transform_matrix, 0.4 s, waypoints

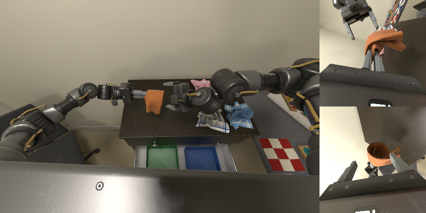R 477 -20 597, 55 58 -60, -64 -17 -75, 96. L 512 93 553, -1 -100 -3, -10 3 -99, 8. Base. Camera 120 2 1051, 54 2 -84, 4 -100 0
right matrix: 0.533 -0.639 0.554 0.477 -0.800 -0.168 0.576 -0.020 -0.275 -0.751 -0.601 0.597; gripper: 0.096
left matrix: -0.995 -0.098 -0.007 0.512 0.004 0.034 -0.999 0.093 0.098 -0.995 -0.034 0.553; gripper: 0.008
base: 0.000 0.000 0.000

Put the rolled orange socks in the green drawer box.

right matrix: 0.338 -0.726 0.599 0.474 -0.904 -0.074 0.420 0.008 -0.261 -0.684 -0.681 0.598
left matrix: -0.927 -0.376 -0.005 0.512 0.001 0.011 -1.000 0.094 0.376 -0.927 -0.009 0.553; gripper: 0.005
